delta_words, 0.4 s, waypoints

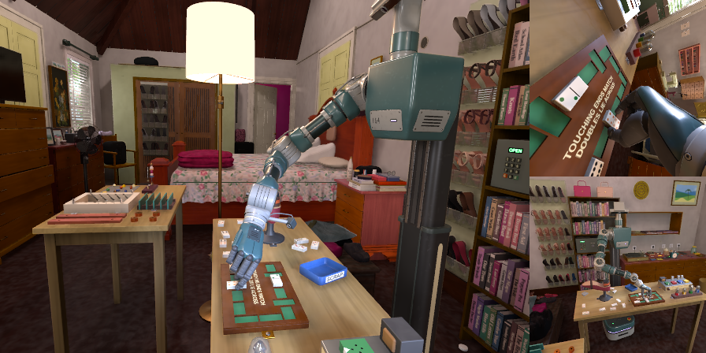R -54 384 709, -42 91 -5, 14 1 -99, 17, tips 15 25 124, 16 69 126, 6 45 68, -10 42 60, -22 40 55. Base. Camera 1217, 1 17 99, 100 -3 0

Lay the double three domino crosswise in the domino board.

R right 9 up 27 away 14 cw 2 tipright 1 open 4t500497500i499503500m500500505r500499504l501499504 B500500500
